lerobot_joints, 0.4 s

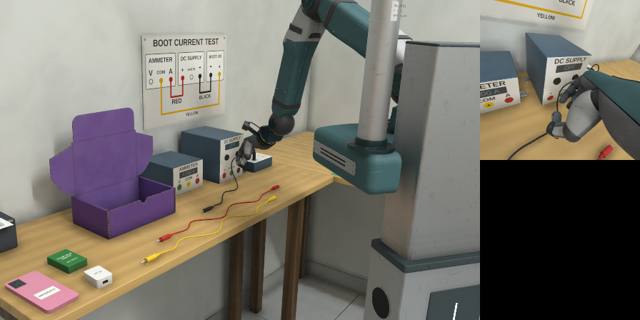R joints -20 54 112 -34 42, 596 228 86, 14 48 -87, 98 -22 4, 11, tips 17 28 106, 17 66 108, 6 44 74. Torso joints 739. Base. Camera -822 677 544, 91 -29 -28, -30 -95 3
{"j1.pos": -19.7, "j2.pos": 54.3, "j3.pos": 112.0, "j4.pos": -34.5, "j5.pos": 41.9, "grip.pos": 12, "thumb_x.pos": 17.4, "thumb_y.pos": 28.5, "thumb_z.pos": 106.3, "index_x.pos": 17.4, "index_y.pos": 65.6, "index_z.pos": 108.0, "middle_x.pos": 6.4, "middle_y.pos": 43.6, "middle_z.pos": 73.9, "t1.pos": 739.4, "forward.pos": 0.0, "left.pos": 0.0, "turn_left.pos": 0.0}

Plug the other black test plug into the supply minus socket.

{"j1.pos": -27.4, "j2.pos": 52.5, "j3.pos": 116.3, "j4.pos": -32.7, "j5.pos": 31.7, "grip.pos": 12, "thumb_x.pos": 17.4, "thumb_y.pos": 28.4, "thumb_z.pos": 106.3, "index_x.pos": 17.3, "index_y.pos": 65.3, "index_z.pos": 108.0, "middle_x.pos": 6.3, "middle_y.pos": 43.7, "middle_z.pos": 74.1, "t1.pos": 739.4, "forward.pos": 0.0, "left.pos": 0.0, "turn_left.pos": 0.0}
